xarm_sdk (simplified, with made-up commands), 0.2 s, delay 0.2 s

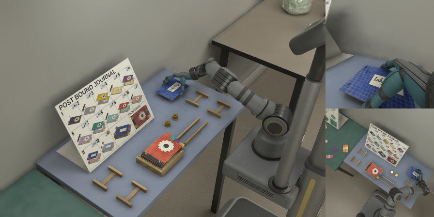R 601 -48 20, 8 71 -70, 100 -3 8, 81, tips 13 -15 100, 18 90 104, 3 95 102. Base. Camera -297 1306 1264, 44 -63 -64, -80 -60 4
arm.set_servo_cartesian([600.7, -47.9, 19.9, 173.6, -44.9, 92.8])
arm.set_gripper_position(850)
arm.move_thumb(12.8, -15.4, 100.4)
arm.move_index(17.9, 89.8, 103.7)
arm.move_middle(3.0, 94.5, 102.4)
base.move(0.0, 0.0, 0.0)

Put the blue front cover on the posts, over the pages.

arm.set_servo_cartesian([590.8, -38.3, 43.5, 173.6, -44.9, 92.8])
arm.move_thumb(12.9, -14.4, 100.2)
arm.move_index(17.5, 88.4, 103.6)
arm.move_middle(3.2, 90.7, 103.3)
base.move(0.0, 0.1, 0.0)
